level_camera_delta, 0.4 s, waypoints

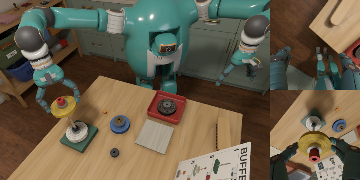R -292 466 419, 12 97 -22, 88 -1 47, 81, tips 0 -52 146, 12 45 146, -12 48 146. L 380 540 570, 0 100 -1, -98 0 -22, 126, tips 0 75 145, 12 -74 147, -12 -74 147. Base. Camera 690, -6 71 71, 100 8 0

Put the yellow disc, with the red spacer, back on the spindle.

R493506503500501500485t500506500i500497500m500493500 L500500500 B500500500
